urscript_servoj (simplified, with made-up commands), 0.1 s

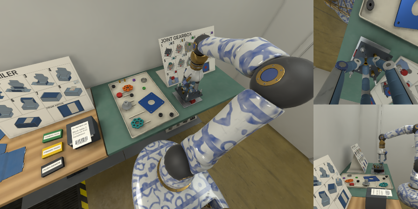R joints -77 -29 -100 108 -31 69 -8, 358 -263 111, 0 0 -100, 100 -8 0, 8, tips 0 -12 147, 11 6 146, -10 6 147. Torso joints 447. Base. Camera 6 118 613, 54 -27 -80, -45 -89 0
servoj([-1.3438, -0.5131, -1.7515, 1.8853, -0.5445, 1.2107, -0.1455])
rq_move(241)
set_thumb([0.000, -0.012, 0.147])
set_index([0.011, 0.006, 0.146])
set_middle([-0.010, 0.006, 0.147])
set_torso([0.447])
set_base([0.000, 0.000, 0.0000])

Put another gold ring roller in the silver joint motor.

servoj([-1.3540, -0.5224, -1.7664, 1.9032, -0.5590, 1.1875, -0.1350])
rq_move(255)
set_thumb([0.000, -0.009, 0.146])
set_index([0.006, 0.003, 0.144])
set_middle([-0.006, 0.004, 0.144])
